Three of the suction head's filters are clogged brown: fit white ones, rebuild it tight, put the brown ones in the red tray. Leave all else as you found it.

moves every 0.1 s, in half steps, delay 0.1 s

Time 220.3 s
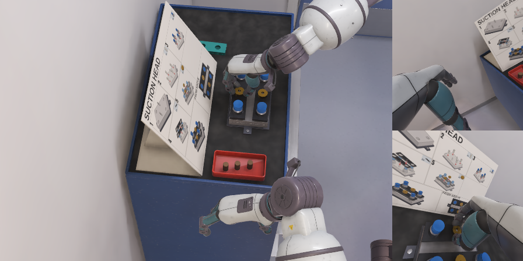C557 R526869519497600501415497553018t519539653i535578654m509577654e644802573 L518841396500600500600500492119t522514652i530370654m506370654e573827290

R500498500502508499500
hold
R500500500500500500500
hold
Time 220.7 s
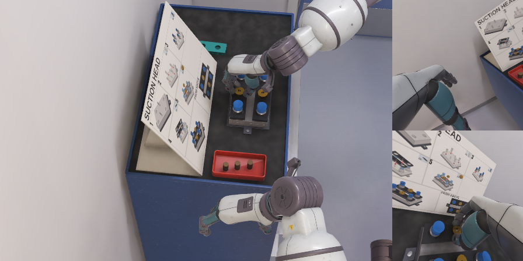C557 R526869519497600502417497556018t519539653i534578654m509577654e644801572 L518841396500600500600500492119t522514652i530370654m506370654e573827290

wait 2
Rt513529490m500488495
Rt510523492i497488496m500490496
Rt504509498i499495499m500496499
R500498500t499500500i500501500m499500500
Rt500499500m500501500
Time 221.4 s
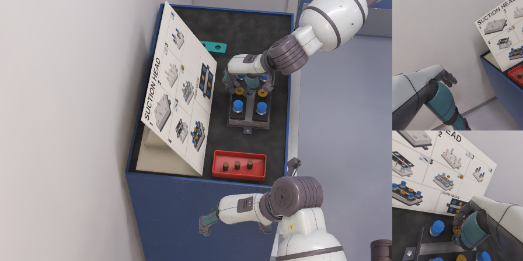C557 R526869519497600501416497555019t519538653i534579655m509577654e644802572 L518841396500600500600500492119t522514652i530370654m506370654e573827290

R500496500
R500496500500500500500t501500500i500501500m500501500
R500494500t501498500i500502500m500502500
R500476500t501494500i499506500m500506500
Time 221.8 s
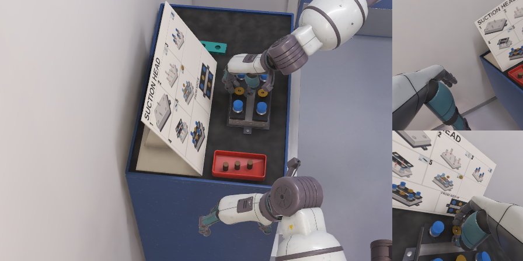C557 R526868519497600501417497555024t519536653i535581655m508579655e644801572 L518841396500600500600500492119t522514652i530370654m506370654e573827290

R500454500t502494500
R504430499t502496500i499502500
R508418498t501500500i500499500m500501500
R522420497500488500500t501497500i500502500m500503500
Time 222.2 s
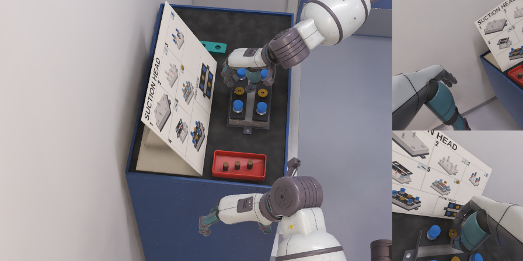C557 R527857519497600501417497555034t521530653i534585655m509585655e647798570 L518841396500600500600500492119t522514652i530370654m506370654e573827290

R538430495500476500500t500494500i500506500m500506500
R553440496499468498500t500490500i500510500m500510500
R561446496499464498500t500489500i500511500m500511500
R563450493499464498500t500489500i500511500m500511500
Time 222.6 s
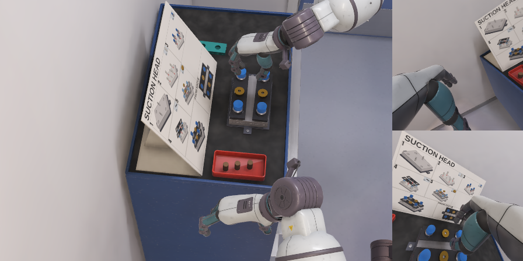C557 R535843518497600501408497540048t521524653i534593655m509593655e657803575 L518841396500600500600500492119t522514652i530370654m506370654e573827290

R560452492499464498500t500489500i500511500m500511500
R553458494499468498500t500489500i500510500m500510500
R543466495499474498500i500507500
R524480497499486498500
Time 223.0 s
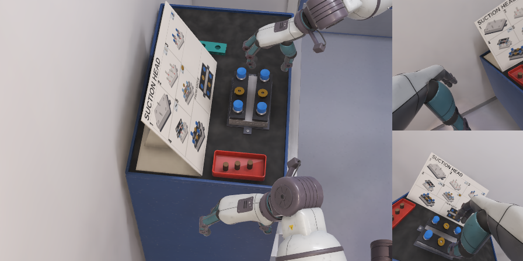C557 R547833517497600500401497516075t521510653i534606655m509606655e665812580 L518841396500600500600500492119t522514652i530370654m506370654e573827289

hold
R500502500
Re494506502
hold
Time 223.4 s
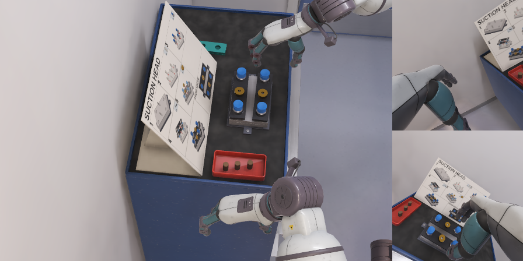C557 R549832517497600500401497512079t521508653i534608655m509608655e665813580 L518841396500600500600500492119t522514652i530370654m506370654e573827290

hold
hold
hold
hold
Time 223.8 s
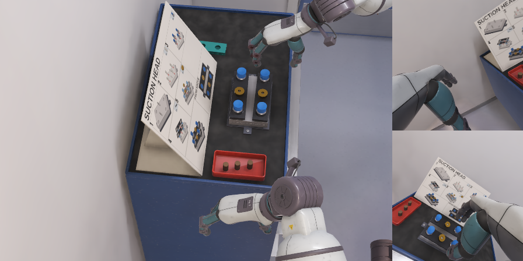C557 R549832517498600500401498512079t521508653i534608655m509608655e665813581 L518841396500600500600500492119t522514652i530370654m506370654e573827290

hold
R500500500
hold
hold
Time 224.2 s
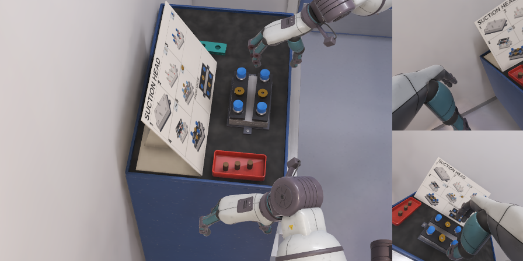C557 R549832517498600500401498513079t521508653i534608655m509608655e665813581 L518841396500600500600500492119t522514652i530370654m506370654e573827290

hold
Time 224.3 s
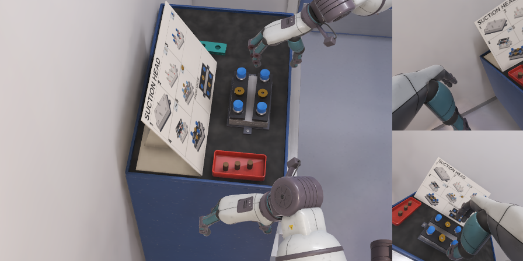C557 R549832517497600500401498513079t521508653i534608655m509608655e665813581 L518841396500600500600500492119t522514652i530370654m506370654e573827290

hold
hold
hold
hold
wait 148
done
